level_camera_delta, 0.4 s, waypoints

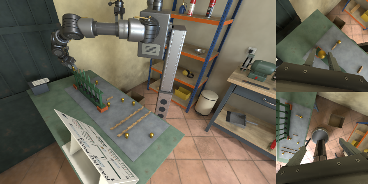R -143 203 1223, 0 100 0, 21 0 98, 110. L -498 507 973, 12 88 46, 97 0 -24, 38. Base. Camera 710, 3 60 80, 100 -6 0

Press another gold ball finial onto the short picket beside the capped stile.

R500500500 L498485496500500500500 B500500500
